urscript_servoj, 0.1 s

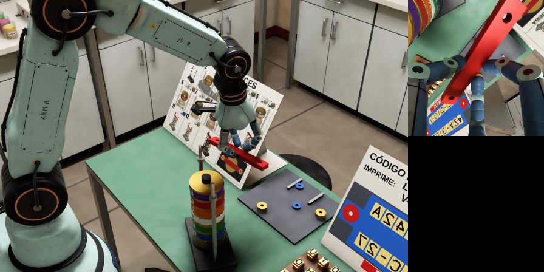R joints 15 11 111 5 47 -27, 448 -107 242, 13 1 -99, 98 17 13, 22, tips 0 -23 146, 14 11 144, -13 11 144. Torso joints 321. Base. Camera -131 -763 922, 47 65 -59, 79 -61 -4
servoj([0.2610, 0.1921, 1.9343, 0.0797, 0.8273, -0.4761])
rq_move(215)
set_thumb([0.000, -0.023, 0.146])
set_index([0.014, 0.011, 0.144])
set_middle([-0.013, 0.011, 0.144])
set_torso([0.321])
set_base([0.000, 0.000, 0.0000])

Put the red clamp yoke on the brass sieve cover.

servoj([0.2698, 0.1203, 1.9786, 0.0636, 0.8516, -0.3070])
rq_move(241)
set_thumb([0.000, -0.016, 0.143])
set_index([0.011, 0.007, 0.142])
set_middle([-0.010, 0.006, 0.142])
set_base([0.000, 0.000, -0.0001])
